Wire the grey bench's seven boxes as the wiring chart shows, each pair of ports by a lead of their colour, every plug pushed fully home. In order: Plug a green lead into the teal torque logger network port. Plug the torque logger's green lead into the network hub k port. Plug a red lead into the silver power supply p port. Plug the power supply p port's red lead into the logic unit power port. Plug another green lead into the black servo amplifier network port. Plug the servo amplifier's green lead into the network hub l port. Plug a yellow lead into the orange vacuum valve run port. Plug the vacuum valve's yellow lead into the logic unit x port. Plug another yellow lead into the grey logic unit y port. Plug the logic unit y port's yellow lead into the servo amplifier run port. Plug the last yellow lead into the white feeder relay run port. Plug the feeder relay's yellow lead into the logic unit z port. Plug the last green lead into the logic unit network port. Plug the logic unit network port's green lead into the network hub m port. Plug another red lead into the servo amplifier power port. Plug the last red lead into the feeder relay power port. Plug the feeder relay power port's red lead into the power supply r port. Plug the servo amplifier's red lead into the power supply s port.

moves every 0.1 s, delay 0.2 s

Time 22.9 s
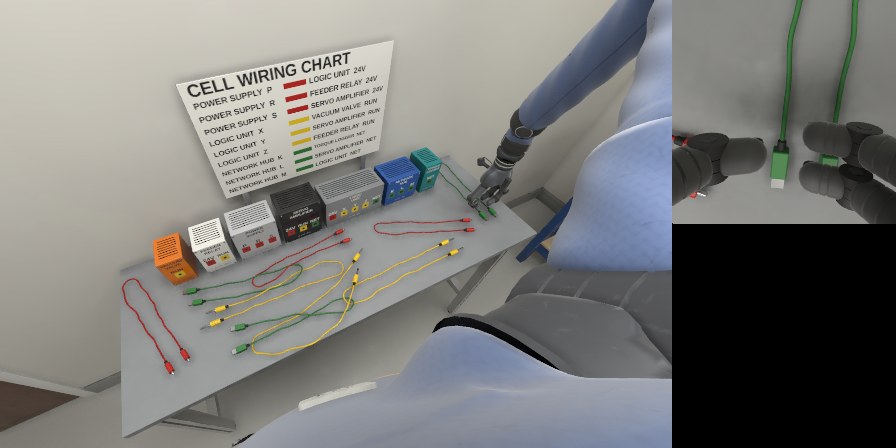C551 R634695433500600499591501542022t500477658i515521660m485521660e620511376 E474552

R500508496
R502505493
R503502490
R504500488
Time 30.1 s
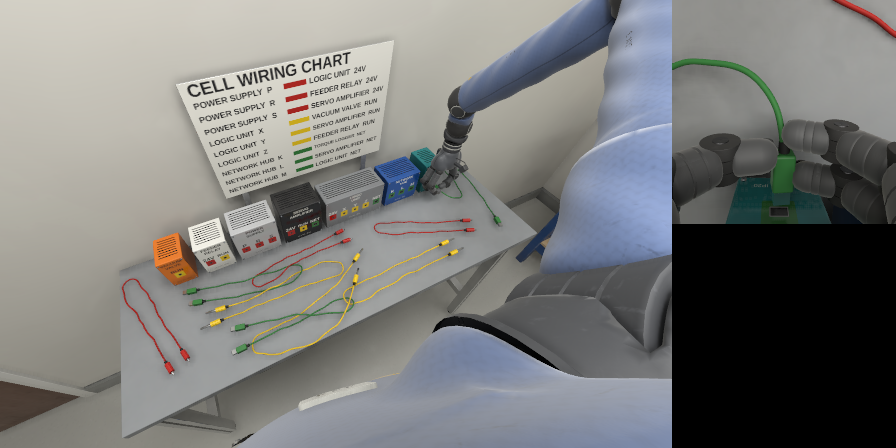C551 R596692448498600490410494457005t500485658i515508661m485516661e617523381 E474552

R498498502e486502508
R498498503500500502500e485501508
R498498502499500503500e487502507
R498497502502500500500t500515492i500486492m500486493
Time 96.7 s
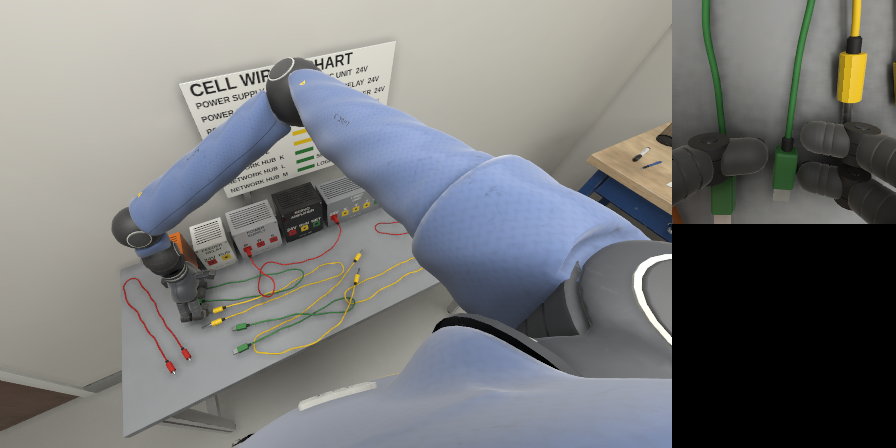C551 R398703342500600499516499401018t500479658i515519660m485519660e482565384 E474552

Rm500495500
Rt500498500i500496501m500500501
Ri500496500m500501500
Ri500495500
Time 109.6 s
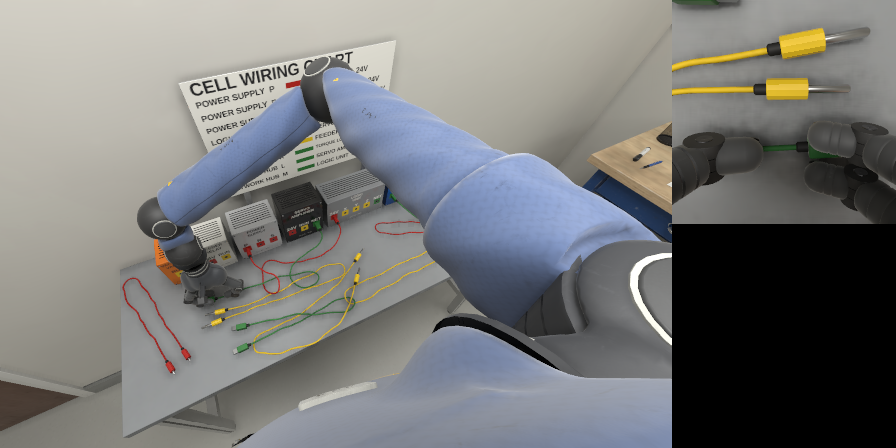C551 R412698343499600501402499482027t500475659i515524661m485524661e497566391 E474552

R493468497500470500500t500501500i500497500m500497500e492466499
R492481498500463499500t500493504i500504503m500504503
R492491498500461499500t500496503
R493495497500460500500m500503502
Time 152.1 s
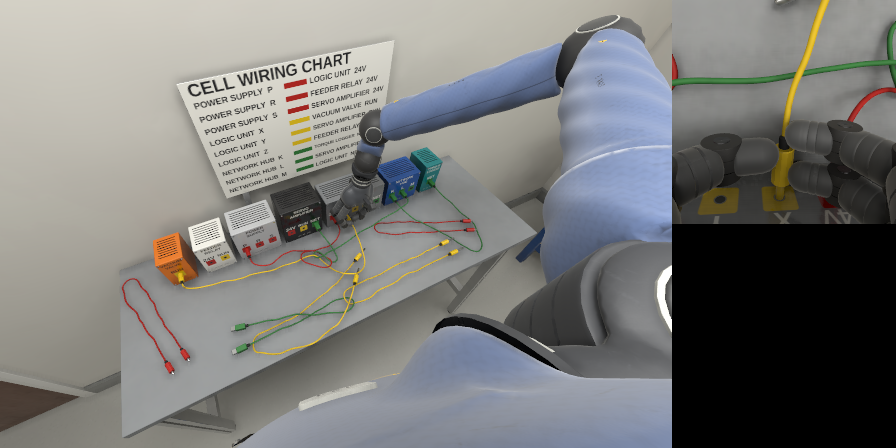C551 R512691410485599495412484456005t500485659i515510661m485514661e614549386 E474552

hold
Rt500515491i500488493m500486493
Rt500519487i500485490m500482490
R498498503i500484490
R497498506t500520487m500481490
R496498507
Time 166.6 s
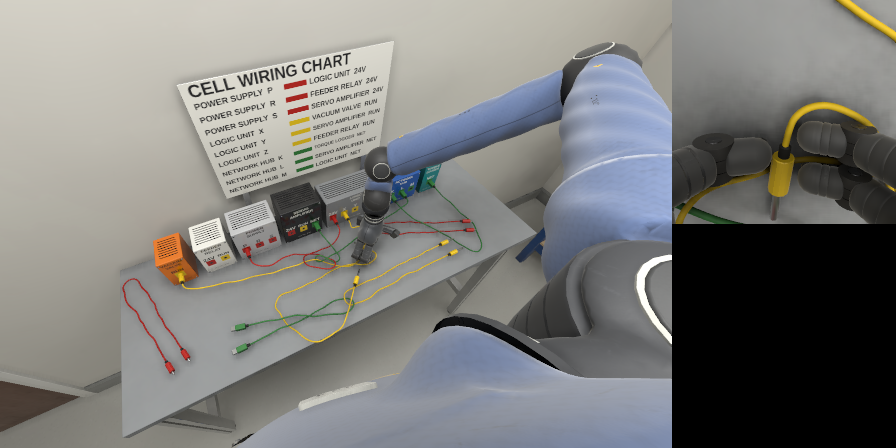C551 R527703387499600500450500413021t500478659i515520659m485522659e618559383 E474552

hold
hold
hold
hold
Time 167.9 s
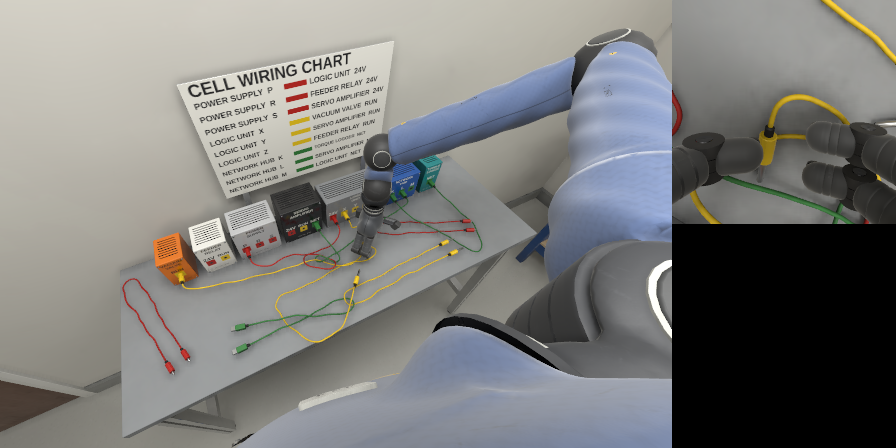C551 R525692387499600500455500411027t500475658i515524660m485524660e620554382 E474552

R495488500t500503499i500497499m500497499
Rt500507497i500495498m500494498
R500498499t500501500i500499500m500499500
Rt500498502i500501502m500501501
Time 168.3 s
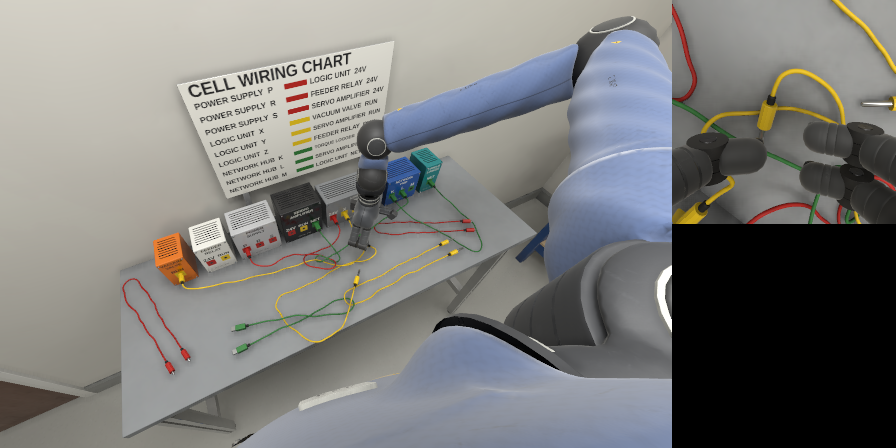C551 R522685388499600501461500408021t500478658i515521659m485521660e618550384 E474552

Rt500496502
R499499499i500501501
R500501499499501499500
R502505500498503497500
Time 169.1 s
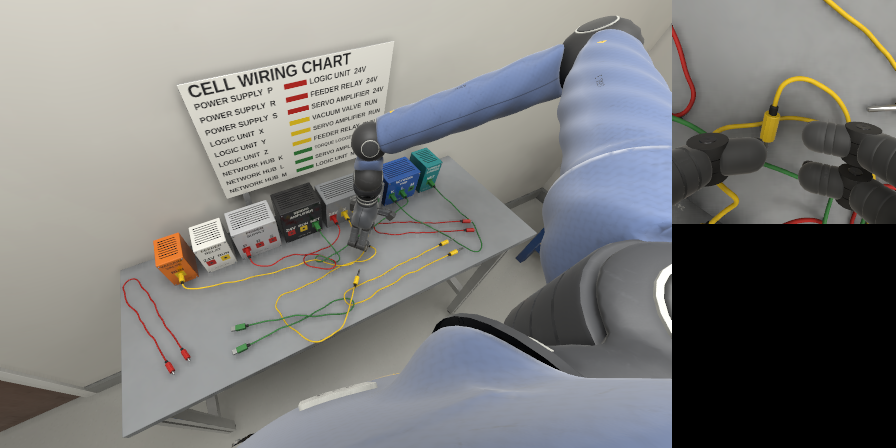C551 R523689389505600497455500411022t500477658i515521660m485521660e613550386 E474552

R505517502497507494500
R503514500499503497500
R501510498
R499507498
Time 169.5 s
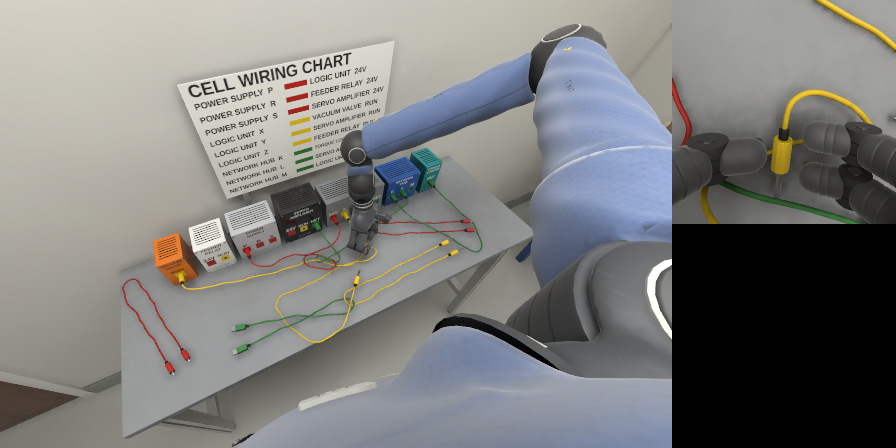C551 R527698390515598490445500416022t500477658i515521660m485521660e605554390 E474552

R499504499
hold
hold
hold
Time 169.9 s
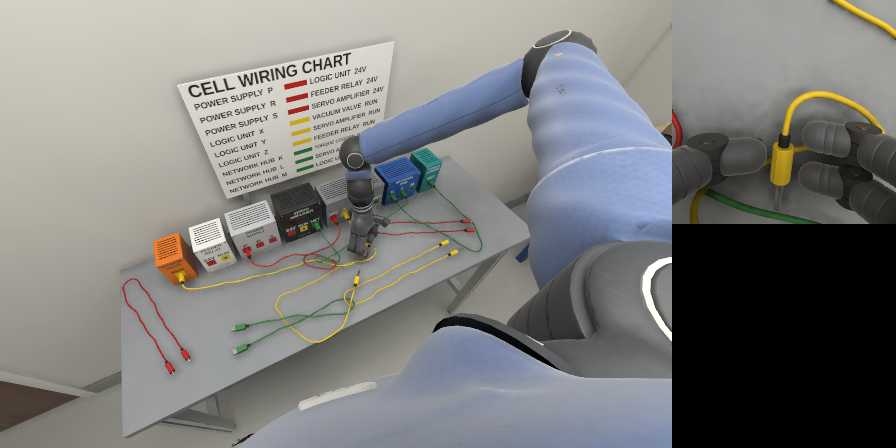C551 R527701390515598490445500416022t500477658i515521660m485521660e603557391 E474552

R500498498
Rt500505500i500495500m500496500
R500498498t500506500m500495500
R500498499i500495500m500495500
Rt500503500i500495500m500495500
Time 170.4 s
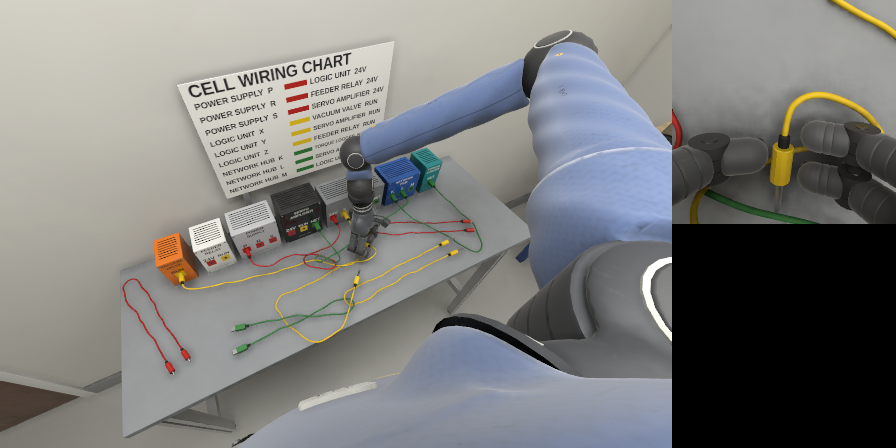C551 R527701390515598490445500416018t500479658i515519660m485520660e603557391 E474552

Rt500503500i500495500m500495500
Rt500503500i500495500m500495500
Rt500504500i500495500m500495500
Rt500499500i500495500m500500499
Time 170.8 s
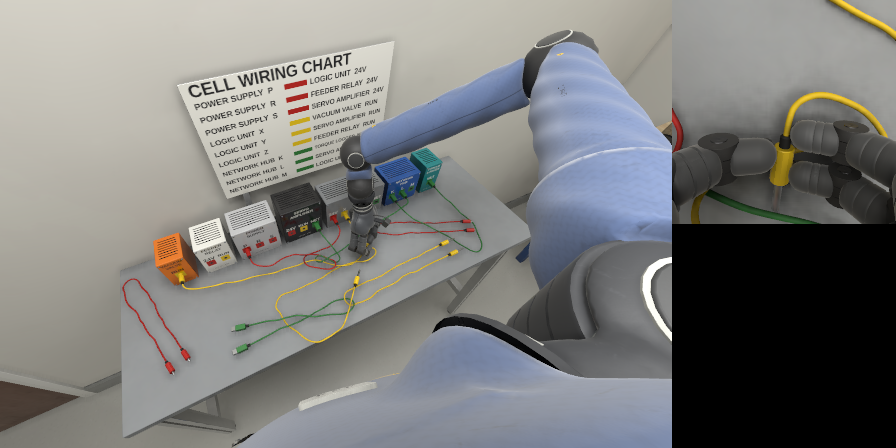C551 R527701390515598490445500416007t500484659i515513660m485514660e603557390 E474552

Rt500501499i500499499m500498499
Rt500506496i500496497m500495497
Rt500511494i500493495m500491496
Rt500514492i500490494m500488494
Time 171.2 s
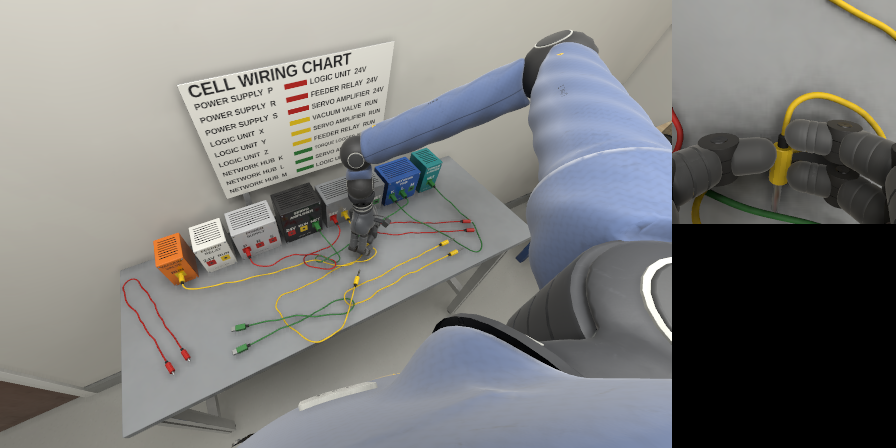C551 R527701390515598490445500416006t500483659i515510661m485513660e603557391 E474552

hold
Rt500513492
hold
hold
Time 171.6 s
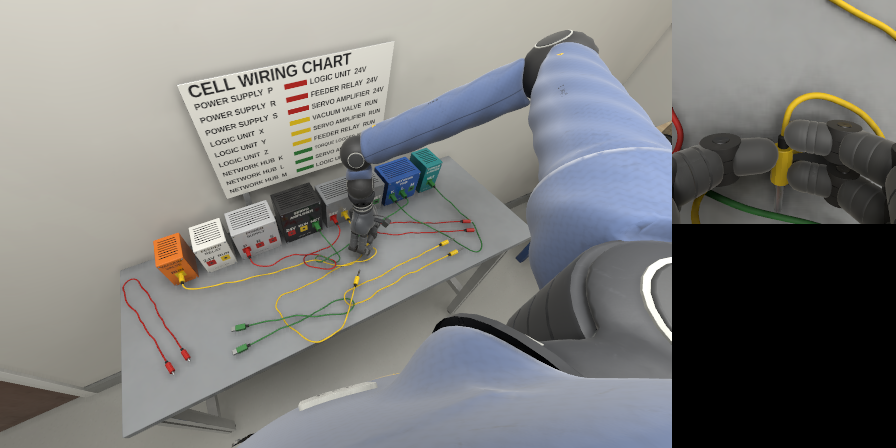C551 R527700390515598490445500416005t500484659i515510660m485513660e603557391 E474552

hold
hold
R500498499
R500494498
R499489498501500501500
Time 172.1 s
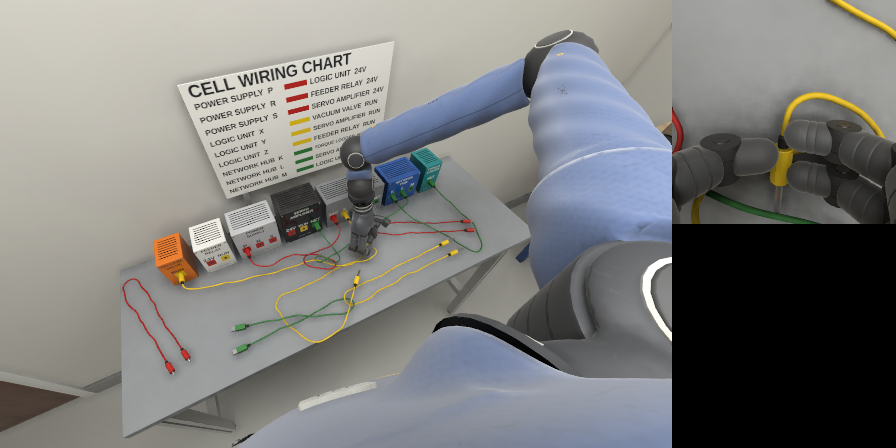C551 R527701390515598490445500416004t500485659i515509660m485513660e603557391 E474552

R499484498502500504500e515490494
R501481498504500506500e525490489
R501480498505500507500e530492486
R501482498504500507500e528496485
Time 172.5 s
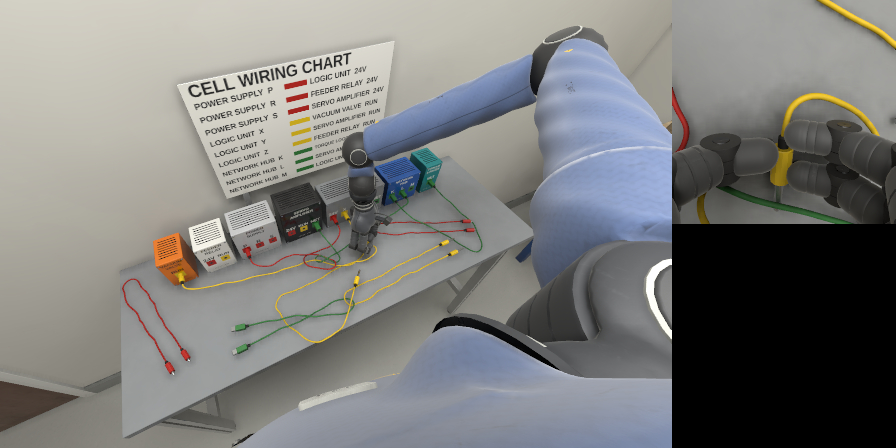C551 R527696390513599491445500416004t500485659i515509660m485513661e606554389 E474552

R499488499e518498491
hold
R499499499500500500500
hold
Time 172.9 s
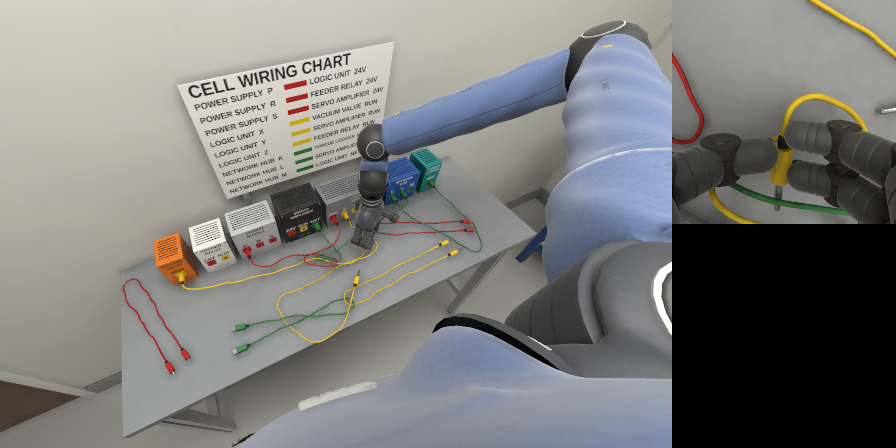C551 R526690390504600497445500416005t500484659i515509660m485513661e616551384 E474552

hold
hold
hold
R500499498
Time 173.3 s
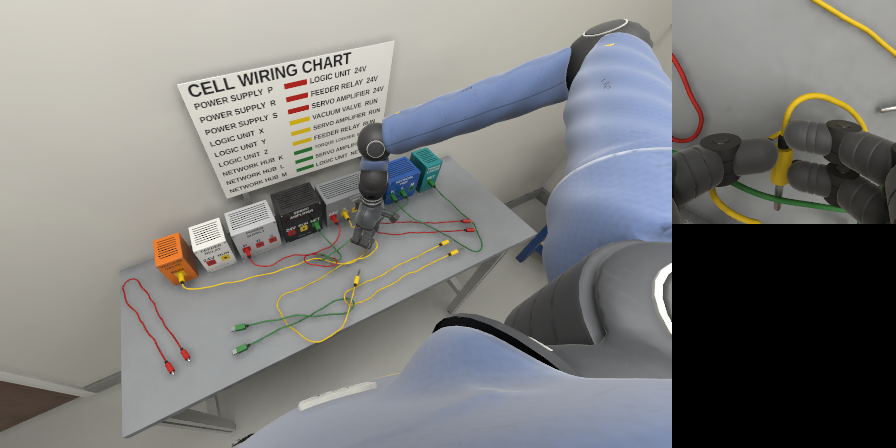C551 R527690390504600497445500416005t500484659i515509660m485513661e617551384 E474552

hold
hold
R500498499
hold
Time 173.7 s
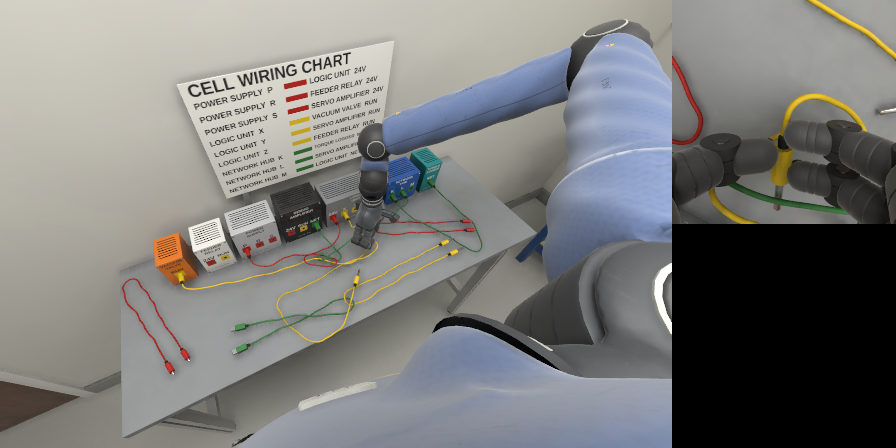C551 R527690390504600497445500416005t500484659i515509660m485513661e617551384 E474552

R502499497500502499500
R507500494499504498500
R511500491498506497500
R512500491497507496500
R508500493498505497500
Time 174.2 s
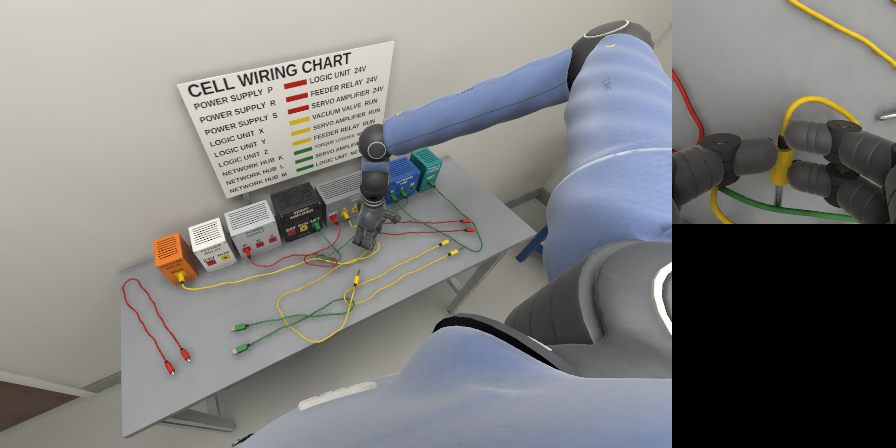C551 R529690388506600496442500419005t500484659i515509660m485513661e617551384 E474552

hold
hold
R500498499
hold
hold
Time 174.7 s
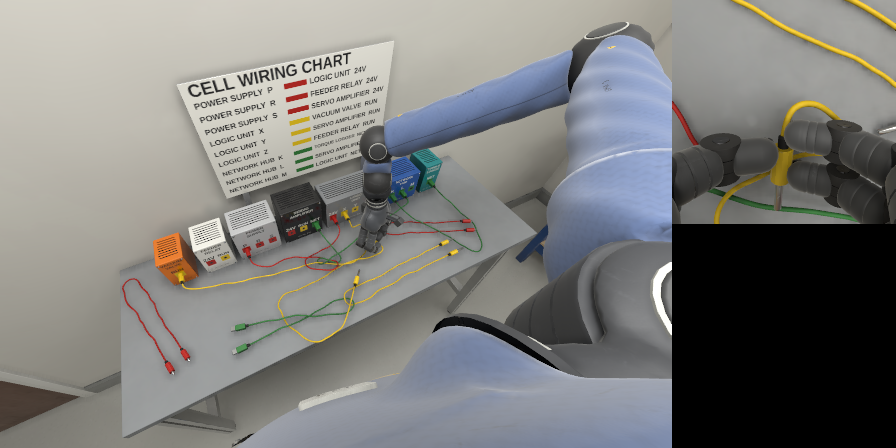C551 R532691386508599493437500423005t500484659i515509660m485513661e618552384 E474552

R498488504500503502500t500518488i500486491m500484491
R496478510500506504500t500520487i500485490m500482490
R495481514500511507500
R494491517501516508500t500520486i500484490e523498486
R495496519502517509500m500481489
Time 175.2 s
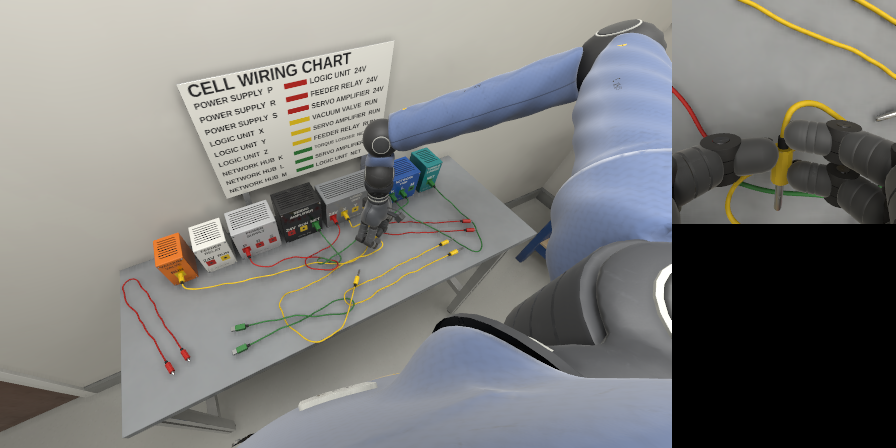C551 R532686388505600493433498426004t500485659i515509660m485513661e621550381 E474552

R494498519503517509500
R494503518503516509500
R493509518503514508500
R493513517502509505500
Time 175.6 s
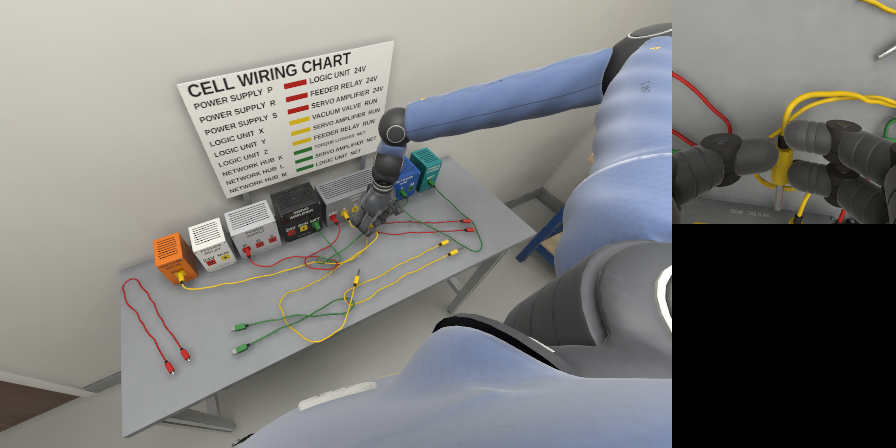C551 R529684397491599496418490444004t500485659i515509661m485513661e630550376 E474552

R493514514
R494511510501501501500
R495508506
R498503502
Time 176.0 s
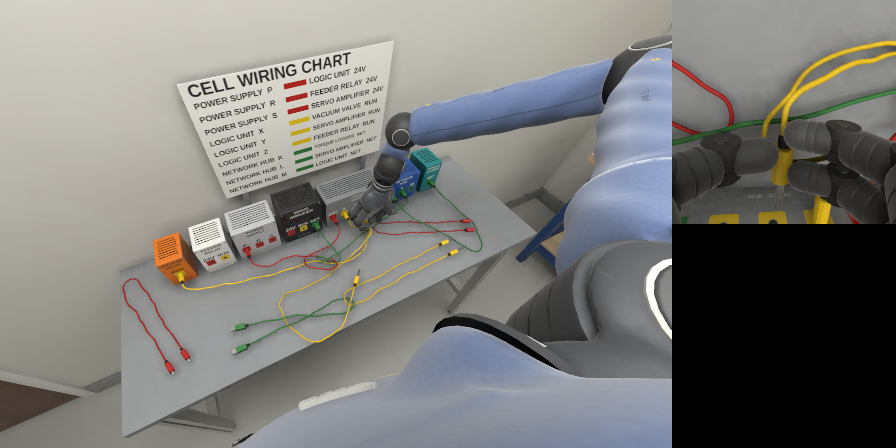C551 R526689405483599500412485456004t500485659i515509661m485513661e631554375 E474552

hold
R500498499501500501500
hold
hold
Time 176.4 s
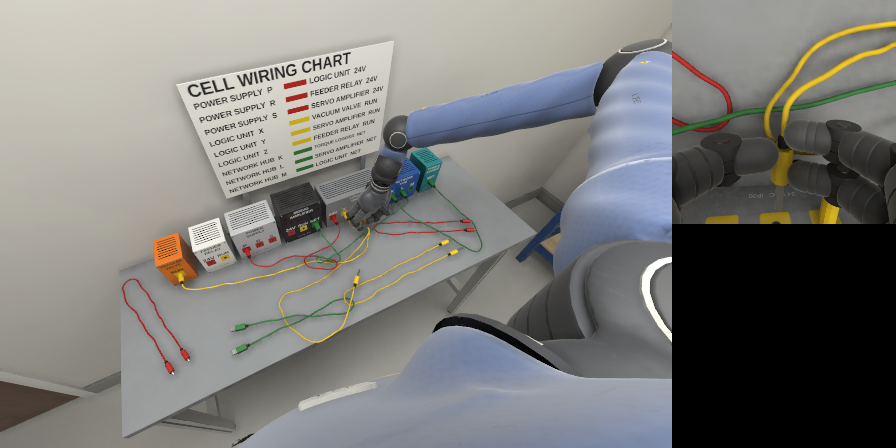C551 R525692407483598500411485456004t500485659i515509661m485513661e630555376 E474552

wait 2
R499499499
hold
R499498499e497497502
Re497497502
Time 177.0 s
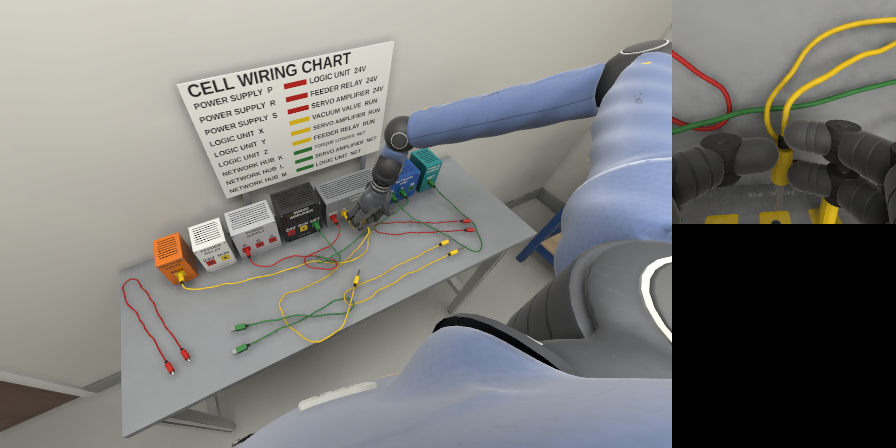C551 R525692408482598501412484456004t500485659i515509661m485513661e630555375 E474552

hold
R500499498
hold
R499498501
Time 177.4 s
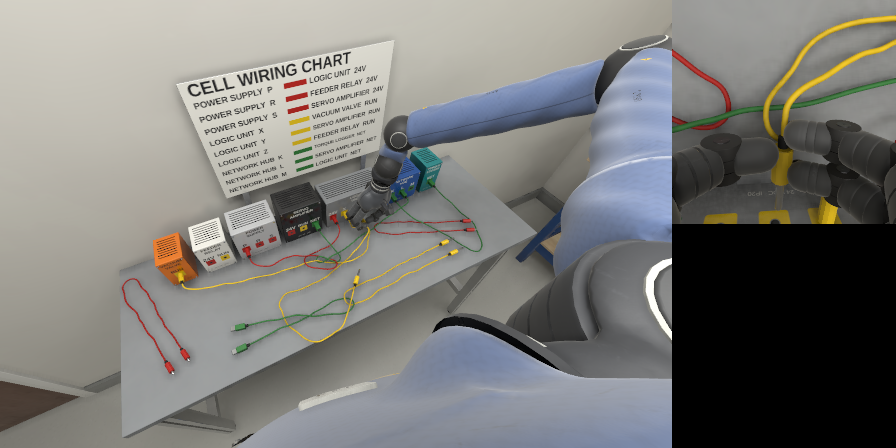C551 R525692408482598501412484456004t500485659i515509661m485513661e630554376 E474552

R497498505500502500500
R496498507
R497498506
R498498504
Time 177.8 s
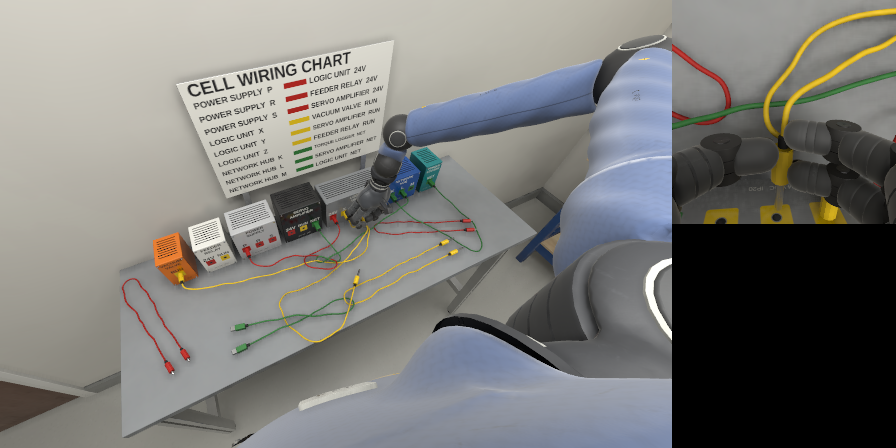C551 R524691409482598501411484458004t500485659i515509661m485513661e629554376 E474552

R498499502
R497499502
R497499504
R496498506
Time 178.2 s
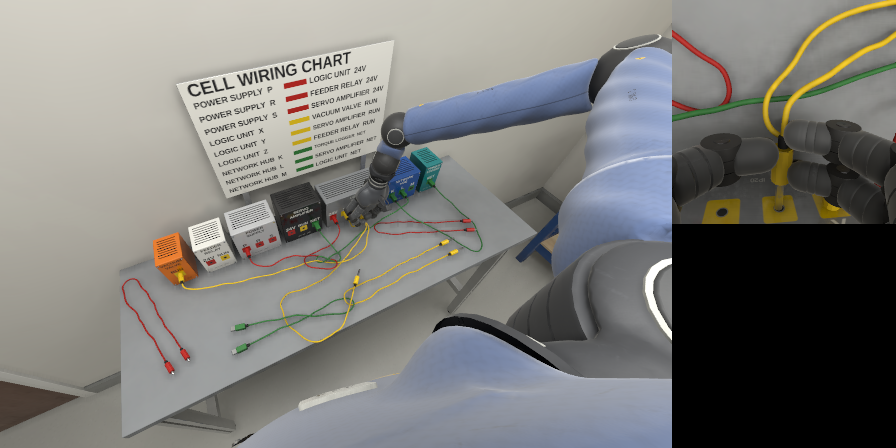C551 R523691412482598501411484458004t500485659i515509661m485513661e628554377 E474552

R496498507
R497499505
hold
R499498500
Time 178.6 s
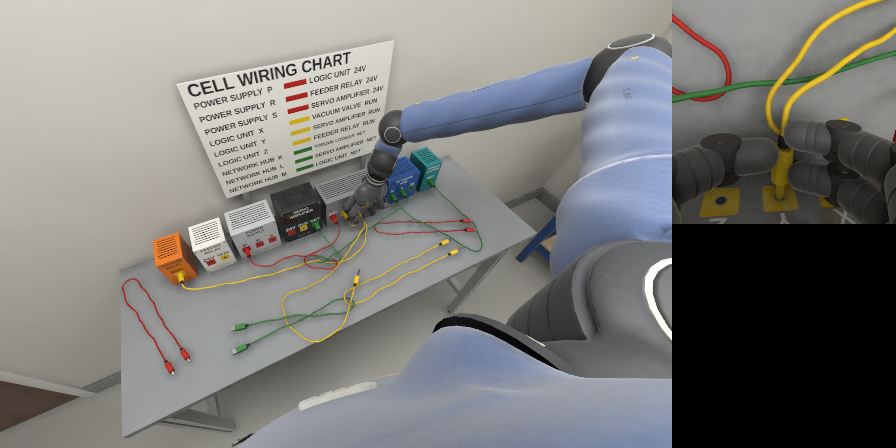C551 R522691414482598501411484457004t500485659i515509661m485514661e626554378 E474552

hold
hold
R498498503
R496498506
R495498508501501500500
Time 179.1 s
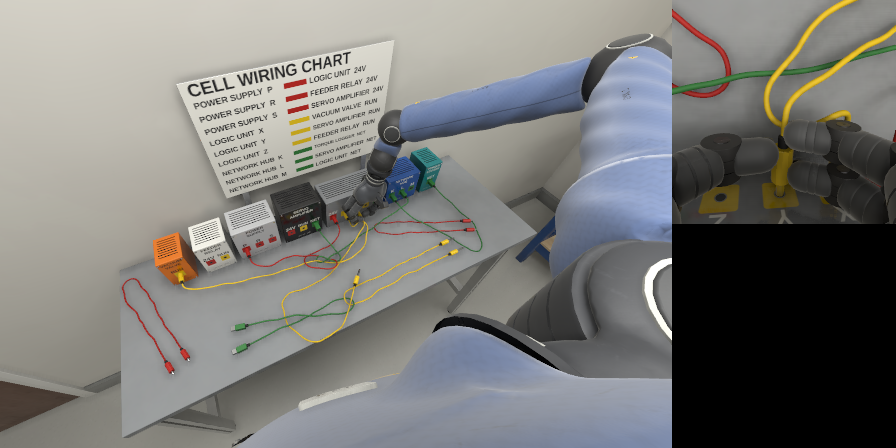C551 R521691415482598501411484457004t500485659i515509661m485513661e625554379 E474552

R495498509
R494498510
R495498510
R496498507
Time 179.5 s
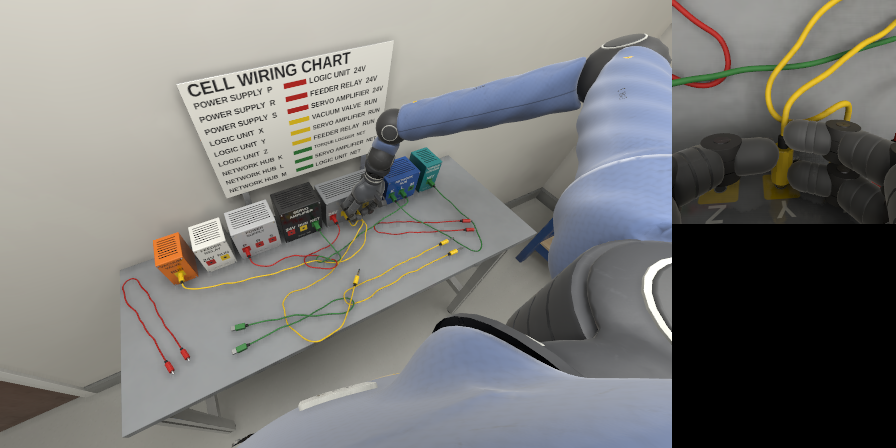C551 R520691417482598502411484458004t500485659i515509661m485514661e624555380 E474552

hold
hold
R499498502
R500499498
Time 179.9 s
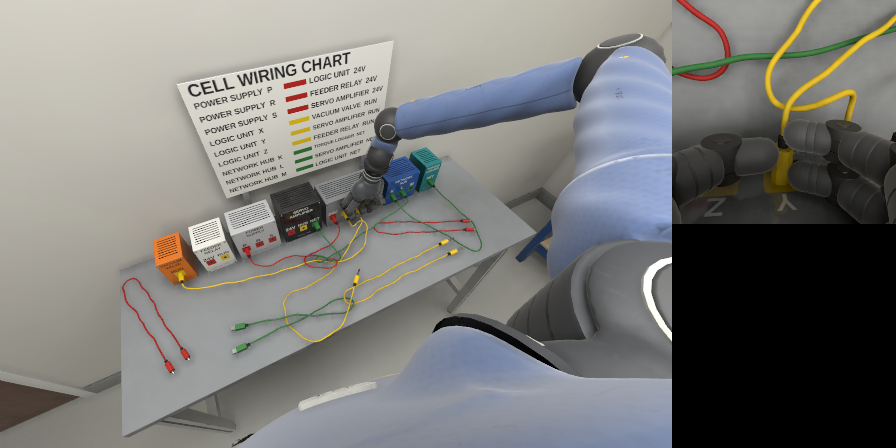C551 R520691419482598501411484458004t500485659i515509661m485514661e623555381 E474552

R500499497t500515490i500490493m500486492
Rt500504496i500501497m500496497
Rt500497499i500508499m500504499
Rt500495500i500509500m500505499
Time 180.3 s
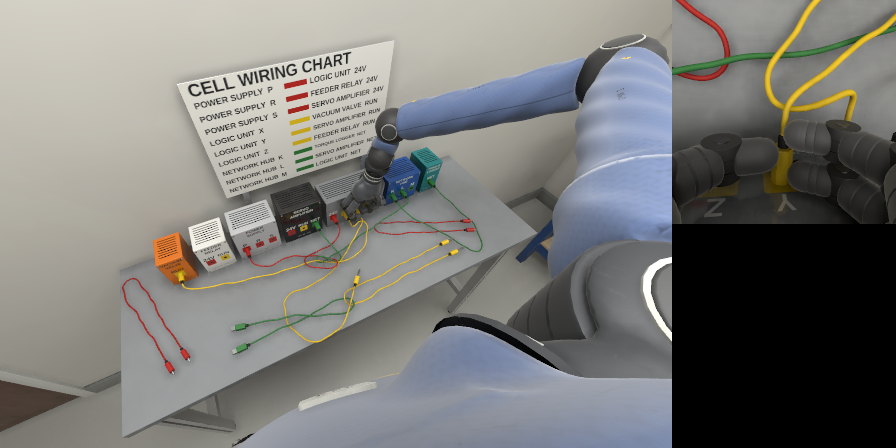C551 R520691418482598502411484458004t500485659i515509661m485514661e624555380 E474552

Rt500495500i500508501m500505500
Rm500503500
Rt500499500i500501500m500501500
R500498499t500501500
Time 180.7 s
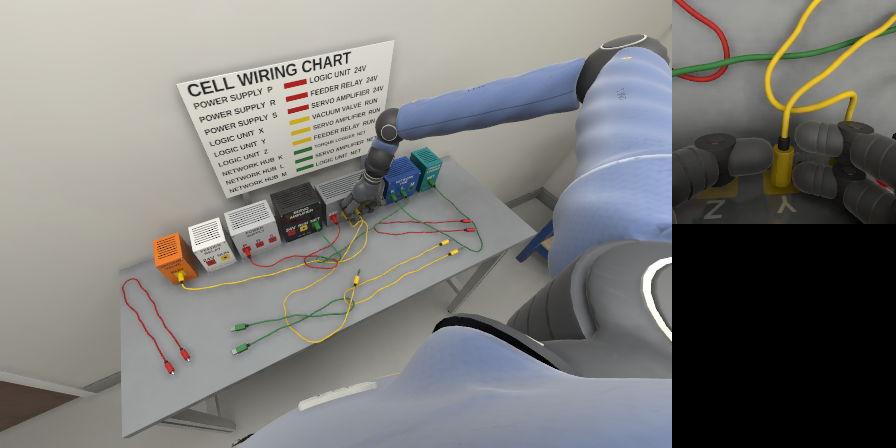C551 R520692417482598502411484458014t500481659i515517660m485518660e624555380 E474552

R500495498m500499500
R501491497
R501486494e505494497
R500482489500502499500e505493497
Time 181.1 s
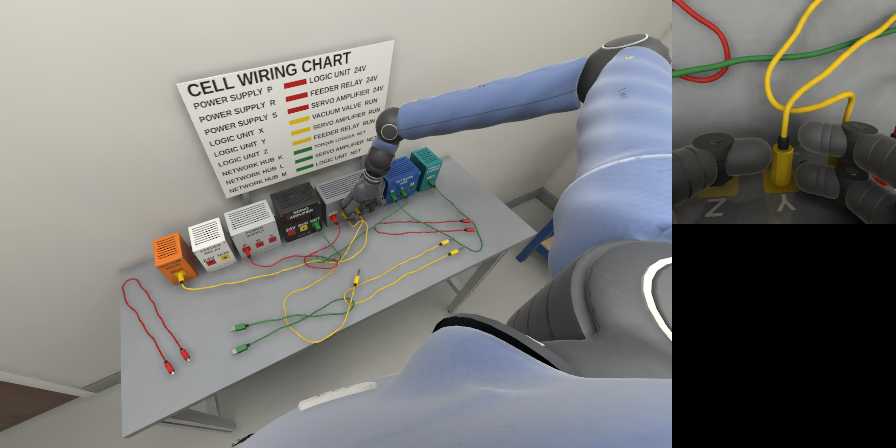C551 R520690417482598502411484458016t500480658i515519660m485518660e624555379 E474552

R498479475500505498500e505492497
R497479462500509497500t500496500i500503500m500504500e505492497
R495484454499513496500
R494490452499516495500m500503500
